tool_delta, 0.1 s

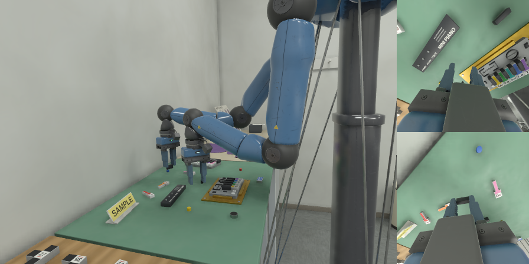R -143 287 1034, 0 100 0, 73 0 68, 31. L -20 300 843, 1 100 0, 95 -1 31, 39. Base. Camera 1161, -1 15 99, 100 5 0

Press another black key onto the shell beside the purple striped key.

R483508500500500509491 L524439500501500454500 B500500500
